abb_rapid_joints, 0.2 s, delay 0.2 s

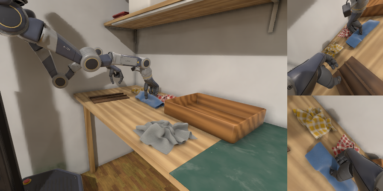R joints -16 67 28 17 -20 -58 -14, 694 -52 793, -19 -7 -98, 92 34 -21, 10, tips 16 31 125, 22 57 126, 4 55 126, -12 55 121, -28 50 109. L joints 6 27 -10 96 7 -85 -2, 552 171 869, 1 -1 -100, -99 13 -1, 30, tips 15 -24 124, 24 -69 126, 7 -69 125, -10 -40 66, -22 -39 59. Torso joints 554. Base. Camera 226 -893 1070, 44 86 -27, 89 -46 1
T_ROB_R: MoveAbsJ [-16.5,67.0,28.5,17.5,-20.3,-58.0,-14.2], vmax, fine, tool0;
T_ROB_R: g_MoveTo 9.5;
T_ROB_R: Set_thumb [16.4,31.2,124.8];
T_ROB_R: Set_index [22.1,56.6,126.2];
T_ROB_R: Set_middle [3.6,54.8,125.7];
T_ROB_R: Set_ring [-12.3,55.4,121.1];
T_ROB_R: Set_little [-27.9,50.3,109.4];
T_ROB_L: MoveAbsJ [6.0,27.0,-9.6,95.8,6.8,-85.0,-1.8], vmax, fine, tool0;
T_ROB_L: g_MoveTo 29.8;
T_ROB_L: Set_thumb [14.8,-24.4,124.4];
T_ROB_L: Set_index [23.7,-69.1,125.5];
T_ROB_L: Set_middle [6.5,-69.3,125.0];
T_ROB_L: Set_ring [-9.8,-40.4,66.1];
T_ROB_L: Set_little [-21.7,-39.3,59.2];
Set_torso [553.9];
Set_base [0.0,0.0,0.0];

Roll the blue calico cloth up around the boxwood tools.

T_ROB_R: MoveAbsJ [-16.3,66.7,28.5,16.7,-20.2,-56.9,-14.3], vmax, fine, tool0;
T_ROB_R: g_MoveTo 0.2;
T_ROB_R: Set_thumb [17.2,52.9,117.7];
T_ROB_R: Set_index [20.0,45.1,122.3];
T_ROB_R: Set_middle [4.1,48.9,122.9];
T_ROB_R: Set_ring [-12.2,54.2,120.7];
T_ROB_R: Set_little [-27.7,50.0,109.3];
T_ROB_L: MoveAbsJ [6.0,27.1,-9.6,95.6,6.8,-85.0,-1.7], vmax, fine, tool0;
T_ROB_L: g_MoveTo 30.1;
T_ROB_L: Set_thumb [15.0,-24.1,124.4];
T_ROB_L: Set_middle [6.5,-69.4,125.0];
T_ROB_L: Set_ring [-9.8,-40.4,66.2];
T_ROB_L: Set_little [-21.4,-39.4,58.7];
